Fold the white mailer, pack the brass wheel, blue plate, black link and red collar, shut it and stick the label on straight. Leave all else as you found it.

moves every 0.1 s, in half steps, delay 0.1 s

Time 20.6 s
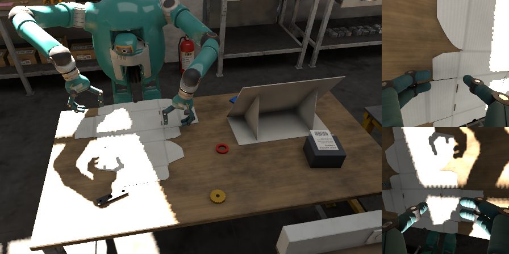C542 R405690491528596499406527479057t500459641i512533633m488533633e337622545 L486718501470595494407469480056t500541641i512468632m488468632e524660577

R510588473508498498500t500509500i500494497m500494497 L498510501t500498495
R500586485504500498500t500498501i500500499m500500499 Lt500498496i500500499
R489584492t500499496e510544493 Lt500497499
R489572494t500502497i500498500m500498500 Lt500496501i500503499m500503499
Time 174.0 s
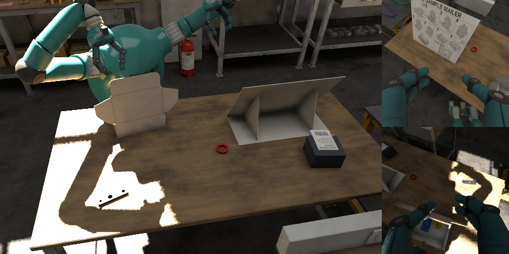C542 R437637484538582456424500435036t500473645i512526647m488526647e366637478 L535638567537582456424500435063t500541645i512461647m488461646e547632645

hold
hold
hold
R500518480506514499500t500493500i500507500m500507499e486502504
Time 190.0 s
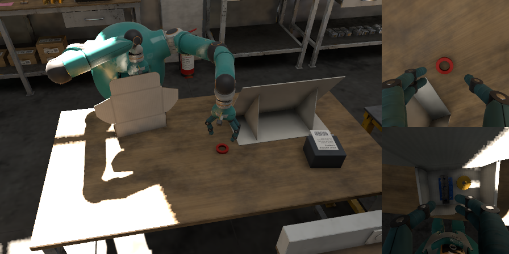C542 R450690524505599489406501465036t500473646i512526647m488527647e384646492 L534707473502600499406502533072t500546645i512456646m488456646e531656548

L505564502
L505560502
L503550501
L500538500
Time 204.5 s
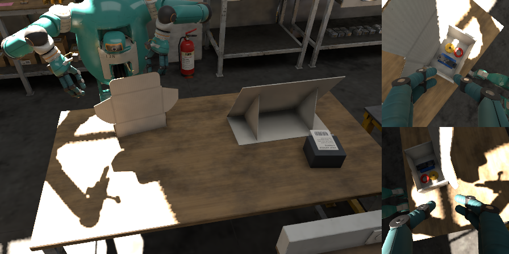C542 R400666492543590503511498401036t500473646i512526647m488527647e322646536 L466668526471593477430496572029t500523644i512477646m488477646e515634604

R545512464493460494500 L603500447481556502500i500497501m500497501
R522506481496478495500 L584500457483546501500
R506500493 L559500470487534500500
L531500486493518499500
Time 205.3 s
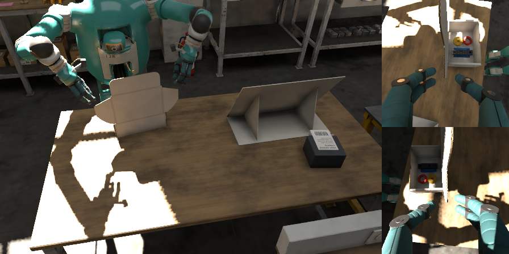C542 R409668486545589510535493407036t500473646i512526647m488527647e338644534 L489668515459589478465507594036t500527645i512474647m488474647e511638599

hold
R510520502 L492518497
R522538505 L486538493
R529550506 L480550490
R531546505 L480548490
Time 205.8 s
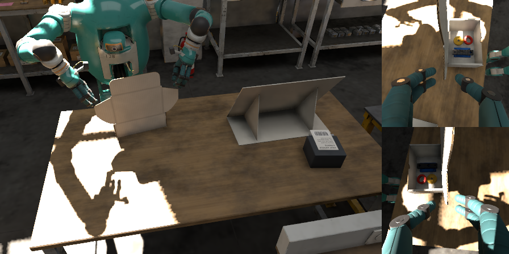C542 R411672486545589510535493407036t500473646i512526647m488527647e339646534 L487672514459589478465507593036t500527645i512474647m488474647e511640599

R527544505 L481544491
R522538505 L484538494
R514524502 L491522495
hold
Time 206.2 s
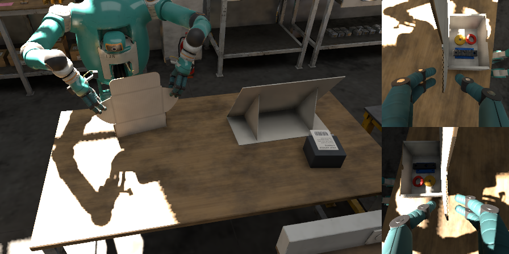C542 R417681487545589510535493407036t500473646i512526647m488527647e341651534 L483682512459589478465507593036t500527645i512474647m488474647e511645598

hold
L501500502
hold
Rt500505500i500496500m500496500 Lt500496500i500504500m500504500
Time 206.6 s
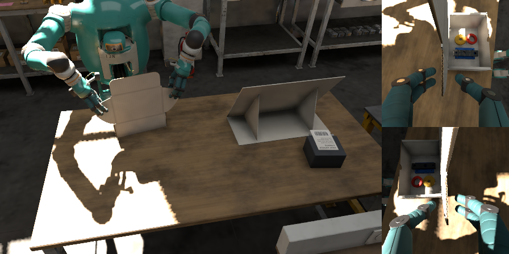C542 R417682487545589510535493407036t500473646i512526647m488527647e341651534 L483683512459589478465507593036t500527645i512474647m488474647e511645598

R501498502i500495500m500495500 Li500505500m500505500
Rt500505500i500495500m500495500 L502500499t500496500i500505500m500505500
Rt500505500i500495500m500495500 Lt500496500i500505500m500505500
Rt500505500i500495500m500495500 Lt500496500i500505500m500505500
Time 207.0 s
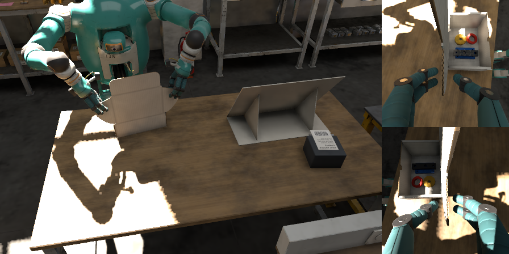C542 R417682487545589510535493407026t500478646i512521647m488522647e341651534 L483683512459589478465507593028t500523645i512479647m488479647e511645598

Rt500505500i500495500m500495500 Lt500496500i500505500m500505500
Rt500505500i500495500m500495500 Lt500496500i500505500m500505500
Rt500505500i500495500m500495500 Lt500496500i500505500m500505500
Rt500505500i500495500m500495500 Lt500496500i500505500m500505500
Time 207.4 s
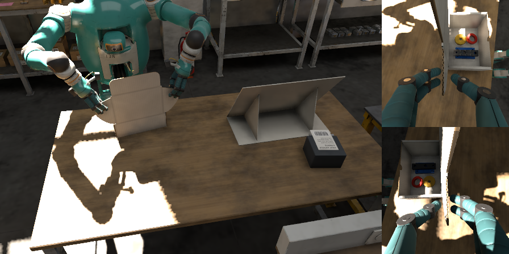C542 R417682487545589510535493407015t500484646i512516647m488516647e341651534 L483683512459589478465507593017t500519645i512484647m488484647e511645598

R502500499t500505500i500495500m500495500 Lt500496500i500505500m500505500
Rt500505500i500495500m500495500 Lt500496501i500506500m500505500
Rt500505500i500494500m500495500 L501500502t500496501i500506500m500506500
Rt500505500i500494500m500495500 Lt500495500i500506500m500506500
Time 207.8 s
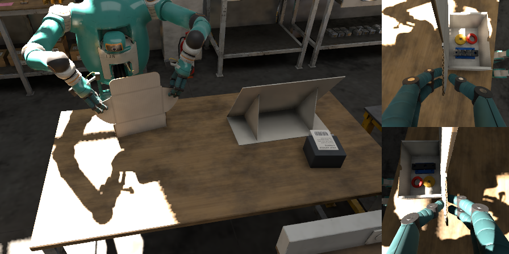C542 R417682487545589510535493407004t500490646i512510647m488511647e342651534 L483683512459589478465507593007t500514646i512490647m488490647e511645598

Rt500500499i500495500m500495500 Lt500494500i500500499m500505500
Rt500503498i500497499m500498499 Lt500494499
Rt500509495i500494496m500495497 Lt500497498i500505498m500503498
Rt500516493i500491495m500492496 Lt500493496i500510497m500508496
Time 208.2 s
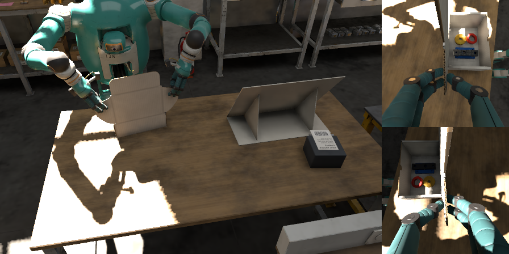C542 R417682487545589510535493407000t500490646i512507647m488508647e342651534 L483683512459589478465507593000t500509646i512491647m488493648e511645598

Rt500517492i500489494m500491495 Lt500488493i500514495m500512494
Ri500489495m500490496 Lt500486493i500513495
Rt500515493 L500500500m500511495
hold
Rt500514493m500490495
R497500499 L498498501
hold
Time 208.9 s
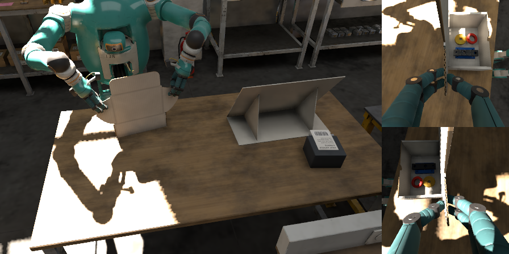C542 R417682487545589510535493407000t500492645i512507646m488508646e342651534 L483683512459589478465507593000t500509645i512494647m488495646e511645598

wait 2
R496500506504514503500 L495498504504484498500
R494498511504530505500 L492498511506470499500
R494498516507538506500 L490500516509464500500
R495500518509538505500 L492500515510462502500
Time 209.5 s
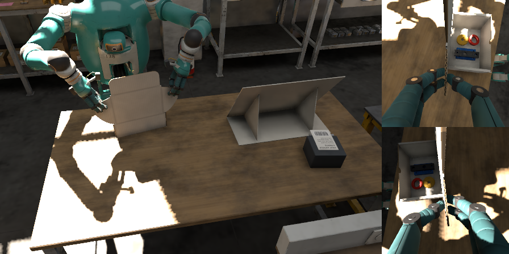C542 R417682488544590507525495403000t500493645i512507646m488508646e339652534 L483683513462589476455505589000t500509645i512494646m488495647e513645600

R498500519508536503500 L491500513508464503500
R500500518508536503500 L491500513509464505500t500486493i500509496m500513494
R501500517509536500500m500487494 L488500512507464506500
R504500518511536499500 L486500513507462506500
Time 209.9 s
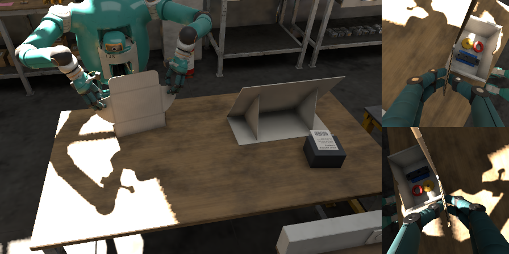C542 R416682491542591500498501400000t500493645i512506646m488510646e334653534 L481683516468591472433499574000t500509645i512496646m488493647e516644604

R504500518511536499500 L485500511508464507500e510490513
R506500517510536498500 L485500509506464508500
R507500519509536496500 L485500509504464509500m500515493
R507500519509536496500 L484502508504464509500
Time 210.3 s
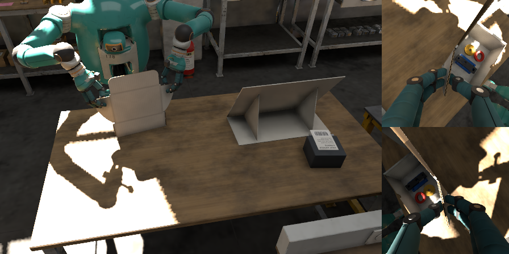C542 R416682494542591495471508405000t500493645i512506646m488509646e330654535 L479683518472591468415492553000t500509645i512496646m488493647e519643607

R508502518507536497500 L484502508503464507500
R510502517505536497500 L483502506503464505500
R510502517505536497500 L483502506501464506500
R510502517505536496500 L485502505501464506500
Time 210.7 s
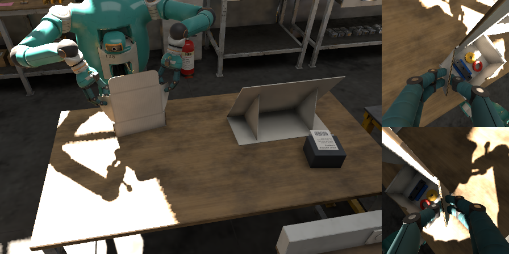C542 R417682498542590487446513417000t500493645i512507646m488509646e328655535 L476683520476590463405487528000t500509645i512496646m488493647e520642609

R509502515505534496500 L484504503501464506500
R511502515505534496500 L483504501501464506500i500507497
R513504514506534493500 L483504501499464507500
R513504514506534493500 L485504500499464507500
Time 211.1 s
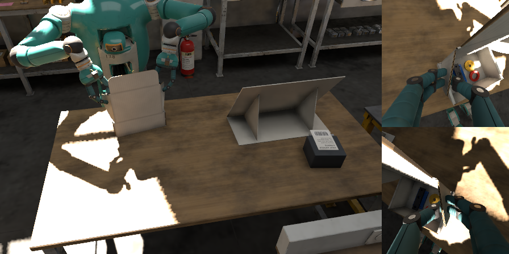C542 R418682500540589479427517434000t500493645i512507646m488509646e328655535 L473683521483589458402482502000t500510645i512496646m488493647e521641610

R513504514506536493500e512514501 L487504500498464510500
R515504513504536494500 L486504498498464510500
R517504512504534494500 L485504496499464507500
R517504512504534494500 L485504496498464505500
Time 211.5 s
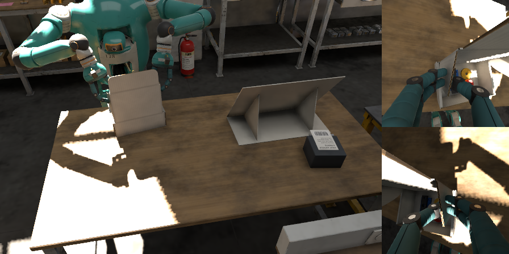C542 R420683502538588471413523457000t500492645i512507646m488509646e329657535 L470683521489588453406476477000t500510645i512496646m488493647e520641609

R516504510502534495500 L487504495498464505500
R516504510502532495500 L489504496495466504500
R510508513501518493500 L492506502495480504500i500506498
R503510516499502494500 L495510509495496503500
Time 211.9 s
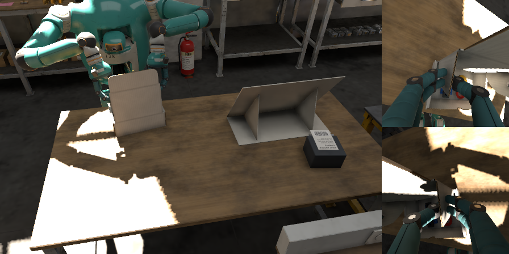C542 R423683504533587463406528480000t500492645i512507646m488508646e333658535 L467684521499587450416472454000t500510645i512496646m488494647e517641606

R496516520496494491500 L495516518491506504500
R494522525495490489500 L495520522487510506500
R493526528494488487500i500490497m500488495 L494524525487512506500
R494530525495486489500 L493526523486512504500
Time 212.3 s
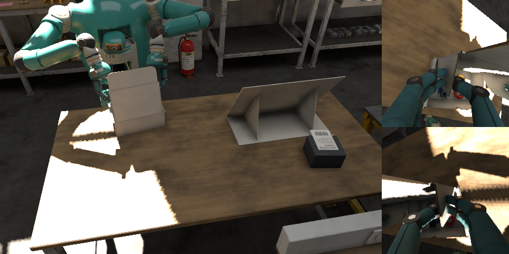C542 R422685508539583460408533479000t500492645i512507645m488508646e328661536 L465686524496583444416467457000t500510645i512496646m488493647e521643610

R495532522493484490500 L494528520488514503500
R494534520492482493500 L495530518489516501500
R495536518491478495500 L497532517490520498500
R494536516491474500500 L499532516491524495500
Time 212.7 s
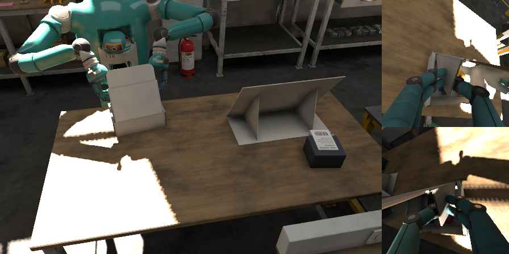C542 R420689512549577459413538468000t500492645i512507646m488507646e319667540 L464691529489577437413462468000t500510645i512495646m488494647e525647617

R496532511490478502500m500490496 L501528513492520493500e511504524
R499526507492484502500 L501520506495514494500e506500513
R504518503496490502500 L499512503498510496500
R504512500
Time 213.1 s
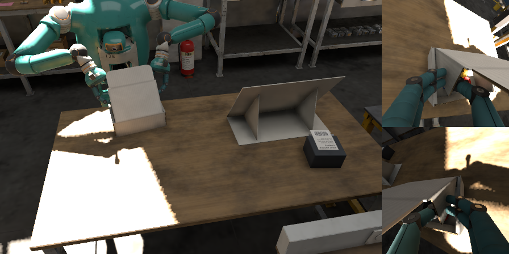C542 R418694515555573460419536454000t500492646i512508646m488507646e313669543 L464696532484574434408464482000t500510646i512495646m488494647e528649622

L501502497500502500500
hold
hold
R502504499500498500500t500512494i500491497m500493497 Lt500484492i500506498m500514493
R500500500500500500500t500504498i500497499m500498499
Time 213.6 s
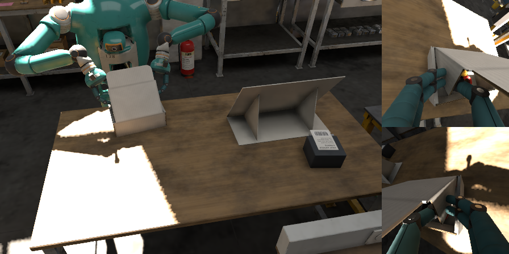C542 R418695515555573460419535453000t500492646i512508646m488507646e313669543 L464696532484573434408465484000t500511646i512495646m488495647e528649622

R500500500t500499500i500501500m500501500
R499496503t500498500i500502500m500502500
R486484513505504502500t500497500i500503500m500503500 L499504498
R473470522510508507500t500496500i500504500m500503500
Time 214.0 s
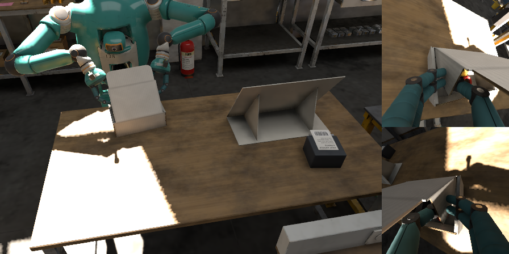C542 R417694515555573460419535453003t500490646i512510646m488509646e312669543 L464696532484573434408465484000t500510646i512494646m488495646e528649622

R458460519512504512500t500488500i500512500m500512500 L499504498
R447454509513494518500t500480499i500519500m500520499
R439450487512476530500t500476498i500521500m500522500
R444446469512460536500t500484499
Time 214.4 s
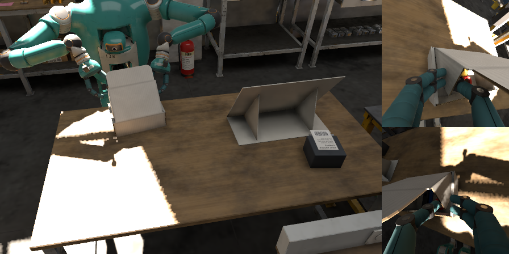C542 R409686519548580465415532457024t500478646i512520646m488520646e309661543 L464696532484573434408465484000t500510646i512494646m488495646e528649622

R483428464515466533500t500493500
R529412467516482530500
R563410475514494526500
R580420487514502525500i500501500e634424475
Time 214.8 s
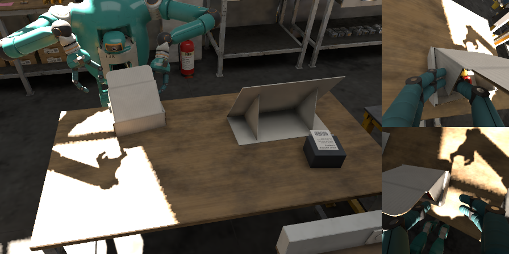C542 R404672513533593483421518441054t500463645i512534646m488535646e317647538 L463696532484573434408465484000t500510646i512494646m488495646e528649622

R592452508510508522500e627424489 Li500505500
R600484524505510520500e621432503
R602508534502510519500e618456511
R598518540500508518500e612476518 Li500507498
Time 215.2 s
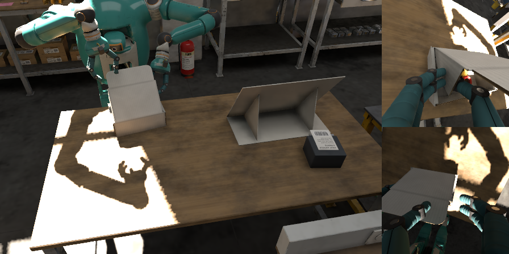C542 R423661515516598490417508445054t500463645i512535646m488535646e345631534 L463696532484573434408465484000t500510646i512494647m488495646e528649622

R579532542500508515500e591484520
R557532542501506511500e562486520
R526530537
R503528530
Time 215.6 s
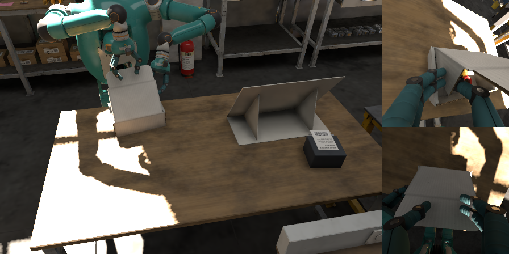C542 R440666523504599490413498450054t500463645i512535646m488535646e365627538 L464696532484573434408465484000t500510646i512494647m488495646e528649622

R492520515
hold
R500500500500500500500
hold
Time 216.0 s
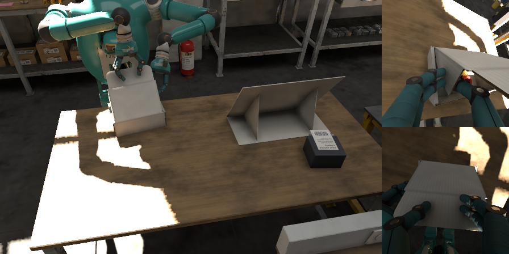C542 R440670527504599490413498450055t500463645i512535646m488535646e365628538 L463696532484573434408465484000t500510646i512494647m488495646e528649622

R500502500 Lt500487494i500505498m500510495
L499500498t500496498i500502499m500504498
L499500498500500500500t500501500i500499500m500499500
L500498500t500502500i500498500m500498500
L500494504t500503500i500497500m500497500
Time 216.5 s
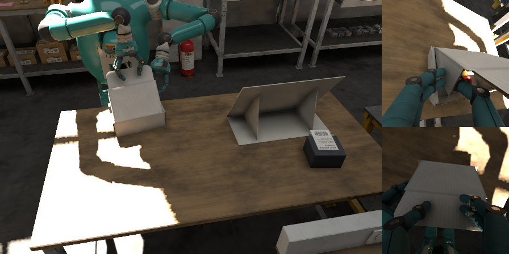C542 R440670528504599490413498450054t500464645i512535646m488535646e365628538 L464696532484573434408465484002t500512646i512493647m488493647e528649622

L502484519505496502500t500504500i500496500m500496500
L507470534510490502500t500511499i500485499m500486499
L519458542517496499500t500518500i500479500m500480499
L534454539522506494500t500524500i500476500m500474500
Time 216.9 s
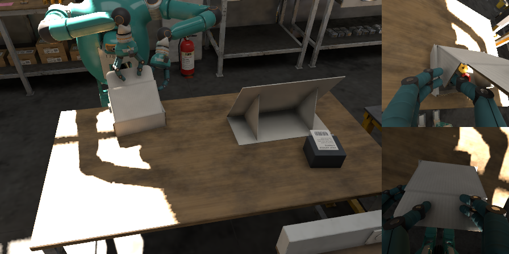C542 R440670527504599490413498450054t500464645i512535646m488535646e365628538 L465691538486576437409465479018t500519646i512484647m488485646e529646624

L553454524527526487500t500521500i500479500m500478500
R499506503 L561458503529544486500t500512500
R495522518 L545468459522548499500m500494500
R489542534 L522484419512544512500
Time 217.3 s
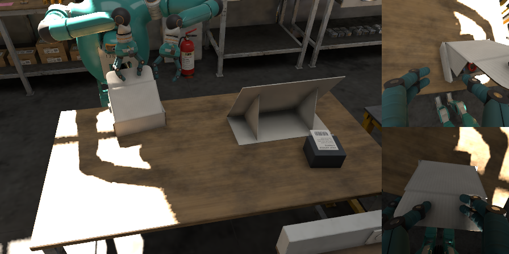C542 R440670528504599490413498450054t500464645i512535646m488535646e364628538 L476682541481588456403476494063t500541646i512461647m488461646e530636629

R483558543 L499498393504538522500
R482566546t500500501 L485504381498532529500
R483570543 L475512386496526530500
R486572537500502500500 L468520398496524529500
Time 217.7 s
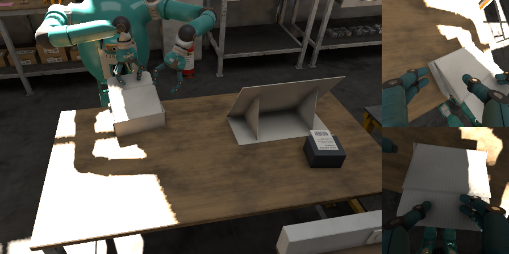C542 R437683537504599490413498450054t500464646i512535646m488535646e360634536 L474681518455583467411458518065t500542646i512460647m488460647e522643612

R488566530498512496500 L452532421492522526500
R491556524495524494500 L435546442490518522500
R493546519492532493500 L430552458490514520500
R497540517492534493500t500499499 L431552466491512518500
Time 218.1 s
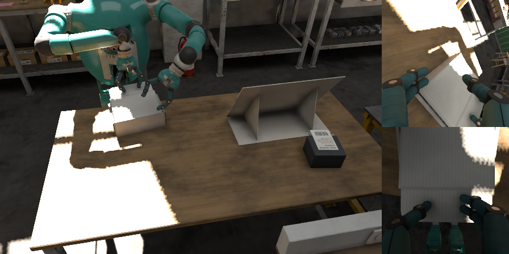C542 R434696543505599486408500461054t500464646i512535646m488535646e358641535 L461689503435571473424444534065t500542646i512460647m488460647e507653595

R495542518491532491500 L442548479492510512500
R493548519491526491500 L452542492496506506500
R491550519492514493500 L463536502
R493552519492504497500 L470530507
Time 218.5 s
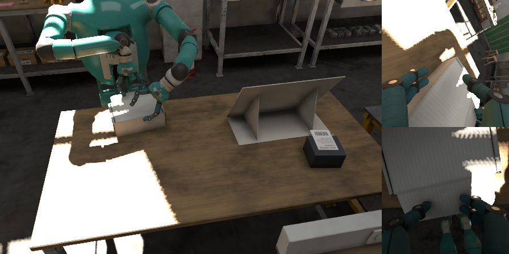C542 R433705547508597479402504481054t500463645i512535646m488535646e358646535 L449698500428564475432439541065t500542646i512460647m488460647e498661589

R494560511 L485520505
R496564502504500503500t500500501 L496508502
R498558496509500505500 L499500498
R500550496511500506500t500500501
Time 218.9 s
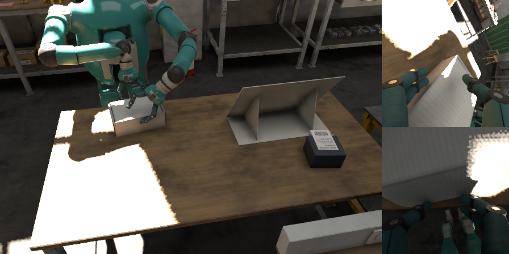C542 R433716549509597478402505482054t500464645i512535646m488535646e358653535 L446702501428565474431440541065t500542646i512460647m488460647e498664590

R498522492
R501480493
R502458490497502499500
R505456487496502500500
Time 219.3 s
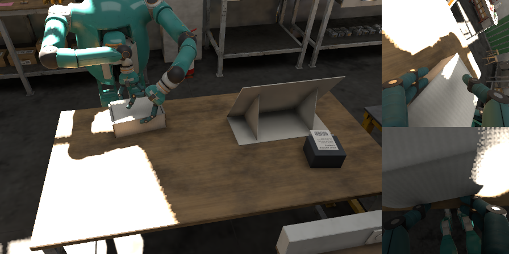C542 R433718549507598482402504482054t500464646i512535646m488535646e357655535 L446702500428565474431440541065t500542646i512460647m488458647e498664590

R507456481495502498500
R509458476492502497500
R509462472 Lm500504500
R510464469495500498500 Lm500504499
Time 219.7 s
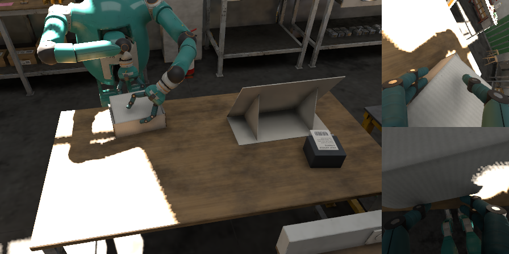C542 R434710546508597478402504482054t500464646i512535646m488535646e358650535 L446702500428564474431440541066t500542646i512460647m488457647e497664590

R512472464 Lm500505499
R515480460497502499500t500499500
R514486458
R513490461 Lm500505500
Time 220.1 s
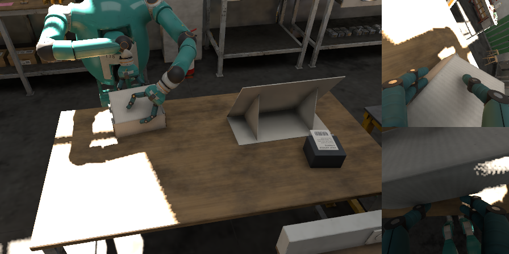C542 R436705539509597476402504482054t500464646i512535646m488535646e358647535 L446702500428564474431440541066t500542646i512460647m488458646e497664590

R509494472
Lm500506500
Lm500507500
hold
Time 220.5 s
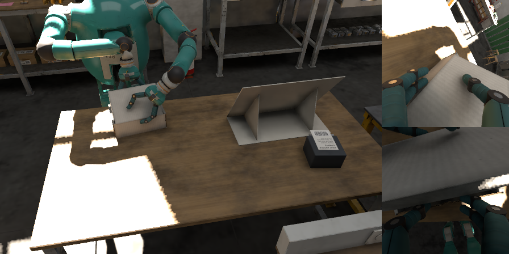C542 R438704534509597476402505482055t500464646i512535646m488535646e358646535 L446702500428565474431440541065t500542646i512460647m488458647e497664590

R501498497
R504498489t500499499 L499500503501500502500m500507499
R508498483
R505500487 Lm500507499
Lm500507499
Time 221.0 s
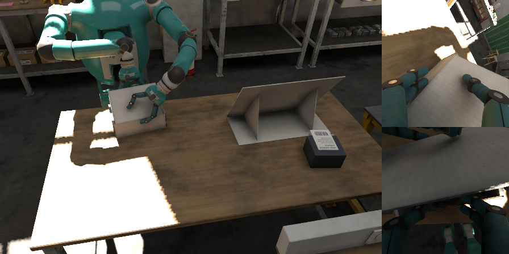C542 R438704533509597476402504482055t500464645i512535646m488536646e359646535 L446702500428564474432440541065t500542646i512460647m488459647e498664590

hold
R502500495t500499501
Lm500508500
R504500489m500499500
R506500484 Lm500509500
R504500485 Lm500510499
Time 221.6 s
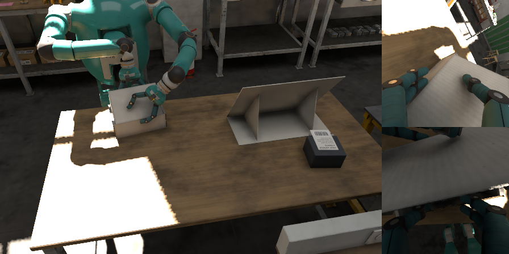C542 R438704532508597476402504483055t500464645i512535646m488536646e359646535 L446702500428564474432440541066t500542646i512460647m488458647e498664590

R504500489 Lm500511499
Rm500497500 Lm500512499
Rm500496501 Lm500513499
hold
Rm500495501 L494512505m500514498
